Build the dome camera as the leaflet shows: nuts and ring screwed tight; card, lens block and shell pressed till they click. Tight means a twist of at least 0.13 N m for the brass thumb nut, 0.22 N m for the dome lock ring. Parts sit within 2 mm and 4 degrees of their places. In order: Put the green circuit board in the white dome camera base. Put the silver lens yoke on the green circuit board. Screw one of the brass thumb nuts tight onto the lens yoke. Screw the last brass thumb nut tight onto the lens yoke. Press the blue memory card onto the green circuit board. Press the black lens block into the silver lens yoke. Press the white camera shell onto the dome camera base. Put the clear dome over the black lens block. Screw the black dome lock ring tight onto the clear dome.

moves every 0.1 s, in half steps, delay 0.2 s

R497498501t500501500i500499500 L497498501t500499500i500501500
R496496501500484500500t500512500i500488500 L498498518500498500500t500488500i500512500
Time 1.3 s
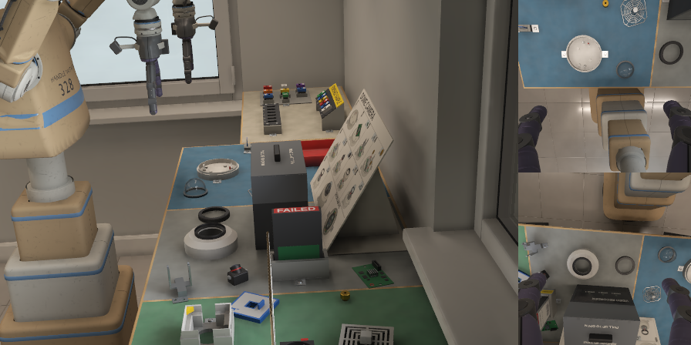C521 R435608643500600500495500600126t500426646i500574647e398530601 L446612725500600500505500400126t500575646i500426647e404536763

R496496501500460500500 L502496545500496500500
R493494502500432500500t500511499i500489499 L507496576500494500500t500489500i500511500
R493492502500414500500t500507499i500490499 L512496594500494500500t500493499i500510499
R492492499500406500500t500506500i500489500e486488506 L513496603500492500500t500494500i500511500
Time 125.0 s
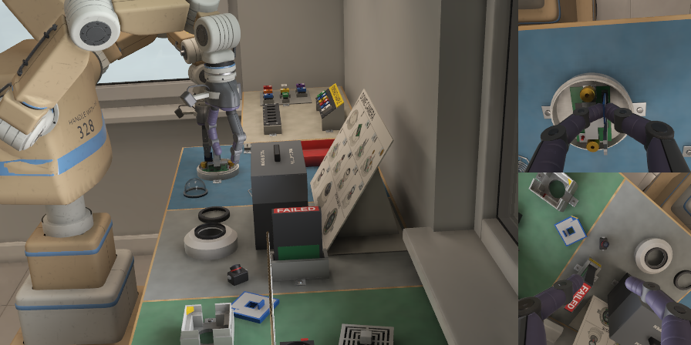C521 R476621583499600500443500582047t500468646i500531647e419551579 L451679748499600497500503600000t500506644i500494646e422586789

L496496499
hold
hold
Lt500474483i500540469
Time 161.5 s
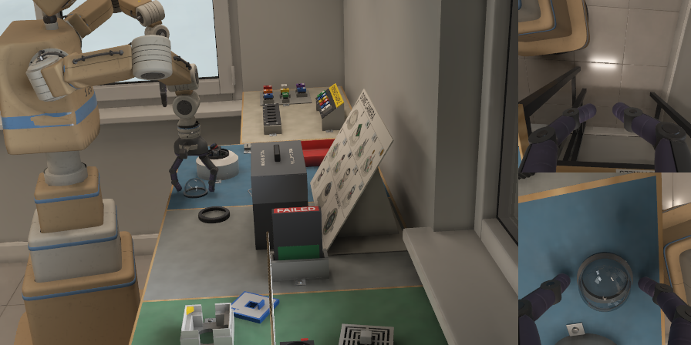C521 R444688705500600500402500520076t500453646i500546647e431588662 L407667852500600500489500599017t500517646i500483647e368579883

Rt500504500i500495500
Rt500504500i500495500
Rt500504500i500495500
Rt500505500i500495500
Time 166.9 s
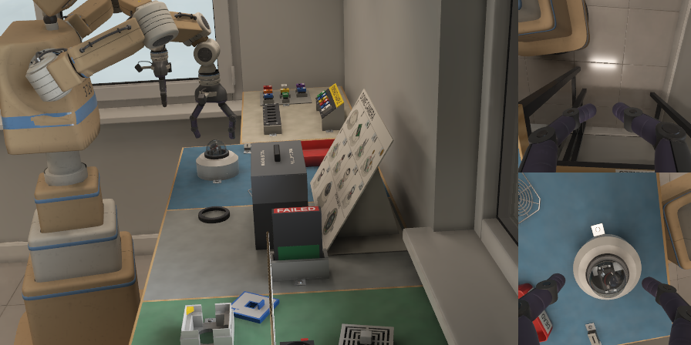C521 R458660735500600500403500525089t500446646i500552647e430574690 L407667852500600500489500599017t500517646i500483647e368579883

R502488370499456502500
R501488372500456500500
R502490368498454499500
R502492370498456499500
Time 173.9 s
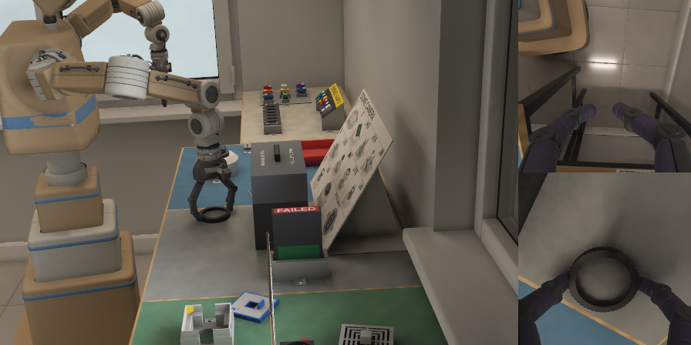C521 R459689666500600500416500445072t500454646i500543646e420594639 L407667851500600500489500599017t500517646i500483647e368579883

R497374510500496500500e487432508
R497376522500486500500e490416524
R498404560500460500500e508424549
R495442601497436501500e526444569
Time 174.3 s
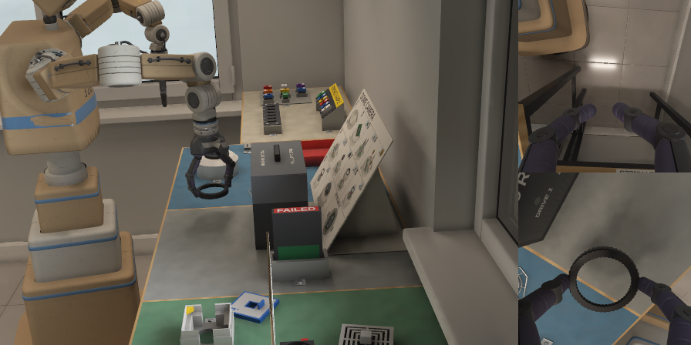C521 R459670667500600501417501444072t500454646i500543646e416585638 L407667851500600501489499599017t500517646i500483647e368579883

R493476626497420501500e540466584
R495492633499416502500e542478593
R494502637502414501500e540486599
R493506634502414501500e537496602
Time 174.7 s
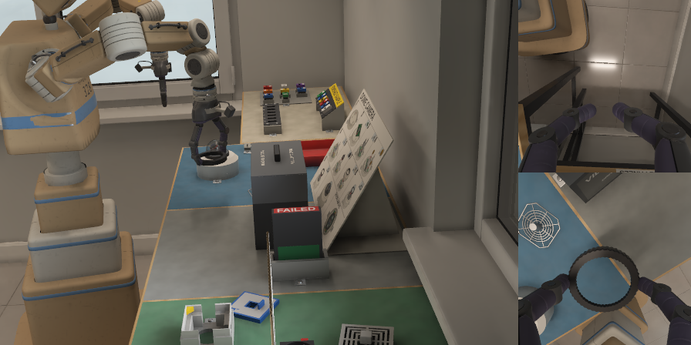C521 R459656684501600499445500417072t500454646i500543646e420572650 L407667851500600501489499599017t500517646i500483647e368579883

R493506634502412501500
R495510633502414501500
R495510635503414499500
R495508627503420499500
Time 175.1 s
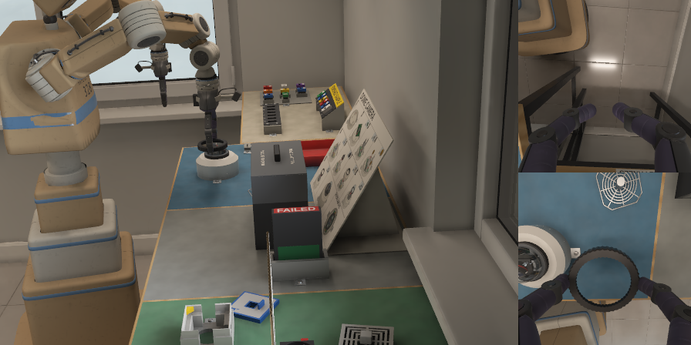C521 R458658712500600499504499400072t500454646i500543646e427570671 L407667851500600501489500599017t500517646i500483647e368579883

R496508599503434499500
R497510568502454501500
R498506533502476501500
R497500510503492499500
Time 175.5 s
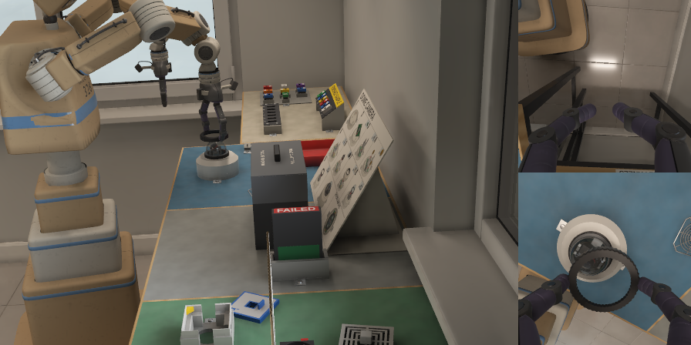C521 R458660738500600499557500418072t500454646i500543646e428571694 L407667852500600500489500599017t500517646i500483647e368579883

R499498497
hold
hold
hold
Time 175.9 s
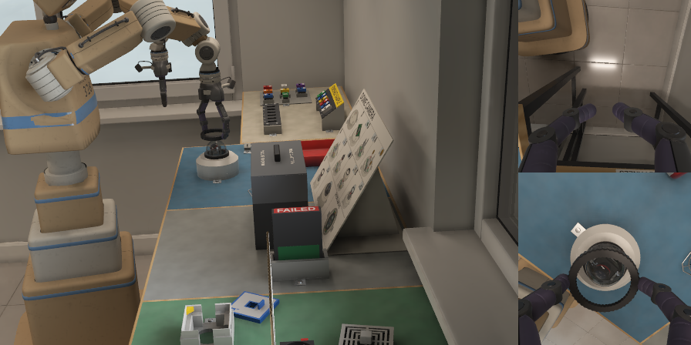C521 R458661743500600500566500424072t500454646i500543646e428572699 L407667852500600500489500599017t500517646i500483647e368579883

R497498495
hold
hold
hold
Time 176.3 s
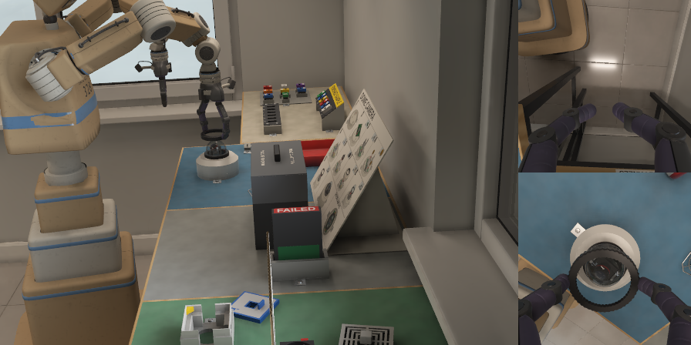C521 R458661743500600500565500424072t500454646i500543646e428572698 L407667852500600500489500599017t500517646i500483647e368579883

R499504497500468500500
R499512497500436500500
R499520497500422500500
R501526498500428500500
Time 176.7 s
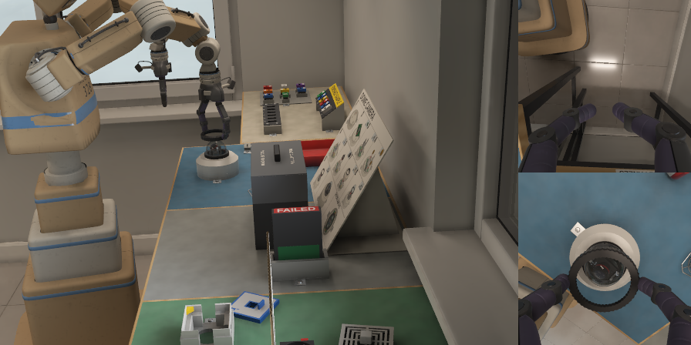C521 R458662742500600500571500429072t500454646i500543646e428571698 L407667852500600500489500599017t500517646i500483647e368579883

R499530497500452500500
R499530497
R497526497
R499520497
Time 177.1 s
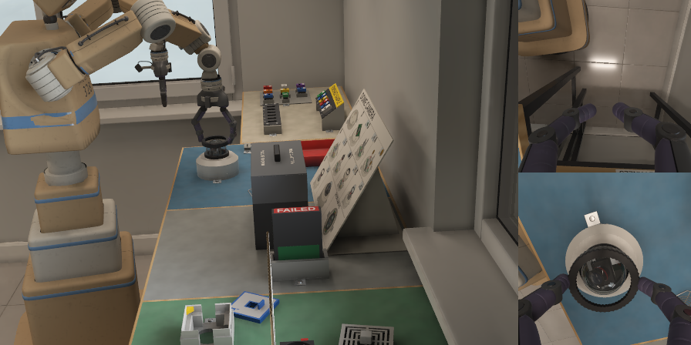C521 R458667742499600500595501470072t500454646i500543646e428572701 L407667852500600500489500599017t500517646i500483647e368579883

R499516497
R499512497
R496510499
R496508499
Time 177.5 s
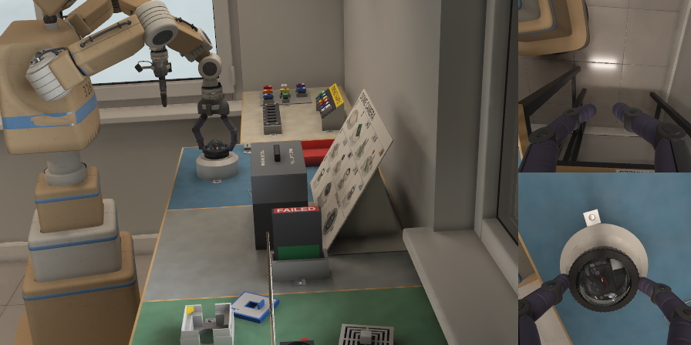C521 R458673742499600500596501471072t500454646i500543646e429576701 L407667852500600500489500599017t500517646i500483647e368579883

R499504497
hold
hold
R497500495502544501500t500522497i500468493
R497500495502590501500
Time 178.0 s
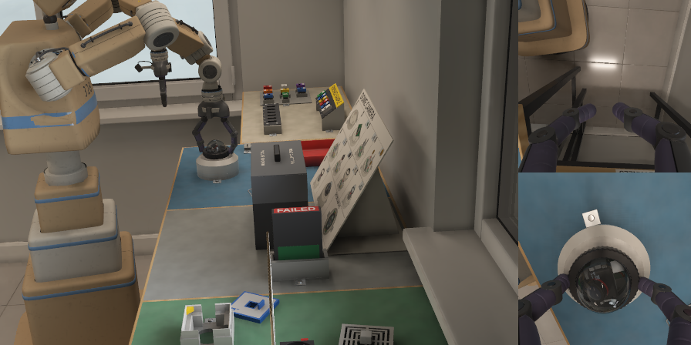C521 R458674743500600500596500471072t500454646i500543646e429577701 L407667852500600500489500599017t500517646i500483647e368579883

R497500495500612500500
R497500497500614500500
R495500496500616500500
R495500496502614501500
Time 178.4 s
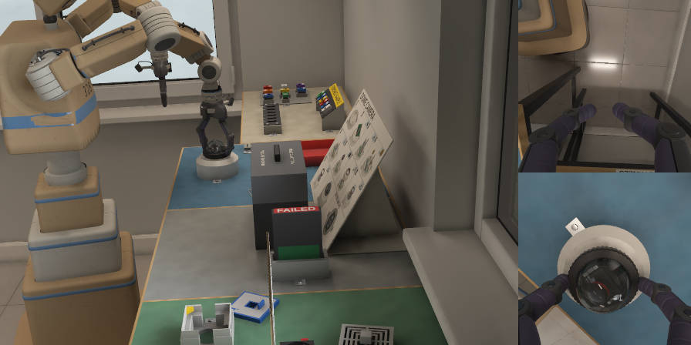C521 R458674742500600501571500429072t500454646i500543646e431579699 L407667852500600500489500599017t500517646i500483647e368579883

R497500497502614501500
R496500499499616502500
R496500499499616502500e503514505
R496500499500616500500
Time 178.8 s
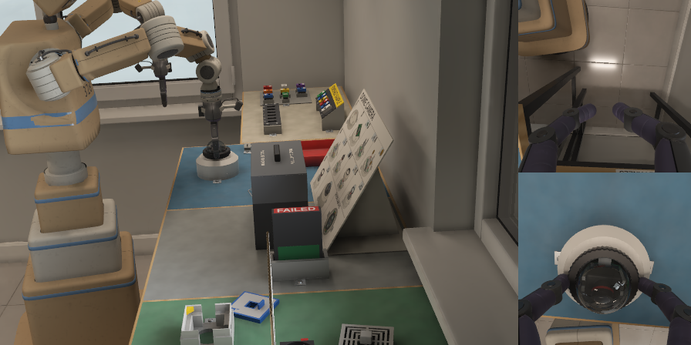C521 R458674742501600501498501400072t500454646i500543646e433584697 L407667852500600500489500599017t500517646i500483647e368579883

R496500499501616498500e499500502
R496500499502618501500
R496500499502616501500e499504508
R498500499500614500500e499502510
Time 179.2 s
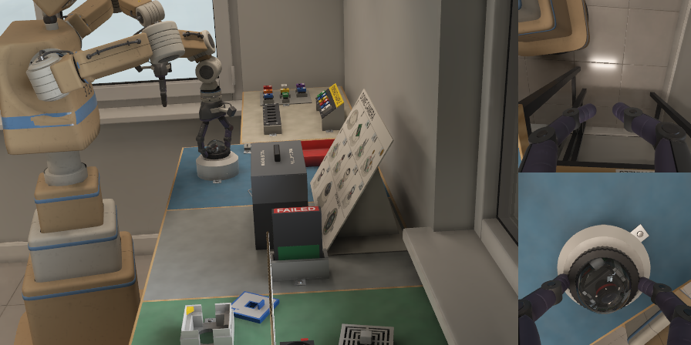C521 R457675742501600500426500433072t500454646i500543646e433586697 L407667852500600500489500599017t500517646i500483647e368579883

R498500499500614500500e497496510
R498500499500616500500e500504506
R498500499500616500500e500504506
R498500499501616498500e500504506
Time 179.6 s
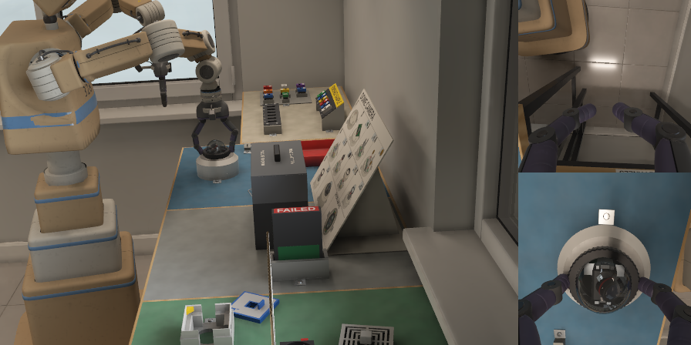C521 R457675743500600500400500508072t500454646i500543646e433586698 L407667852500600500489500599017t500517646i500483647e368579883

R499500497501614498500e499500504
R499500497500614500500
R499500497500614500500e500506506
R499500497500612500500e498498506
